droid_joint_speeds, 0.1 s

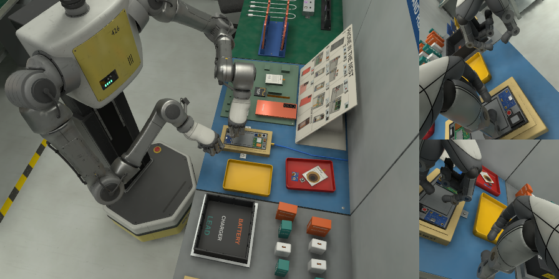R joints 20 12 -68 122 -17 -99 62, 441 42 875, 11 2 -99, 98 15 11, 9, tips 17 33 122, 18 69 123, 7 47 80, -11 43 71. L joints 16 48 -36 129 57 -67 -12, 469 169 860, 1 0 -100, -35 94 0, 5, tips 17 -35 122, 18 -66 124, 7 -47 80, -11 -44 71. Torso joints 778. Base. Camera 821 -462 1860, -34 45 -82, 84 53 -6

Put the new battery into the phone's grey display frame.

[0.00, -0.01, 0.00, 0.00, 0.00, 0.00, 0.00, 0.91, 0.000, 0.000, 0.000, 0.000, 0.000, 0.000, 0.000, 0.000, 0.000, 0.000, 0.000, 0.000, -0.08, 0.18, 0.12, -0.04, 0.20, 0.12, -0.18, 0.93, 0.007, 0.017, -0.004, 0.002, -0.023, 0.001, 0.000, 0.000, 0.000, 0.000, 0.000, 0.000, 0.000, 0.000, 0.000, 0.00]
